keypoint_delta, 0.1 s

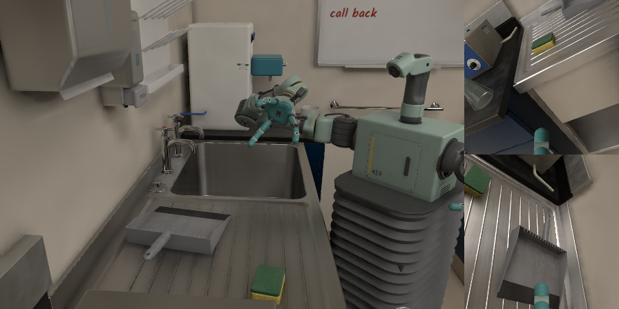R 100 311 1029, -42 29 -86, -90 -25 35, 142, tips 0 -82 147, 71 41 147, -71 41 147. L 526 442 731, -99 7 8, 9 1 100, 142, tips 0 82 147, 71 -41 147, -71 -41 147. Camera 601, 0 35 94, 100 0 0

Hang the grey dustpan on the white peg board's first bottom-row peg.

R500528501 L500528500
